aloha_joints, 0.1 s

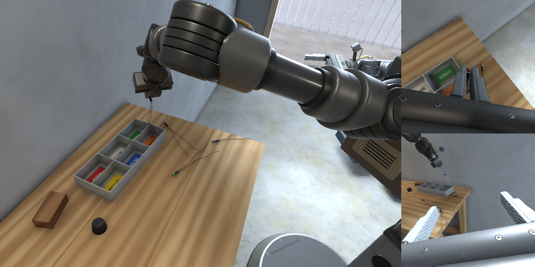R joints 28 27 -27 135 -46 -24 -126, 464 -17 256, 45 89 -7, 88 -43 22, 110. L joints -38 116 15 97 -30 4 -65, 574 564 183, 56 -4 -83, -8 -100 0, 8. Torso joints 760. Camera -147 774 673, 65 -38 -66, -43 -90 10
[-0.664, 2.020, 0.269, 1.694, -0.527, 0.068, -1.141, 0.07, 0.497, 0.463, -0.466, 2.350, -0.806, -0.427, -2.193, 1.00, 0.760]

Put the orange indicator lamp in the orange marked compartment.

[-0.698, 1.968, 0.263, 1.679, -0.515, 0.049, -1.185, 0.05, 0.497, 0.463, -0.465, 2.349, -0.806, -0.426, -2.194, 1.00, 0.760]
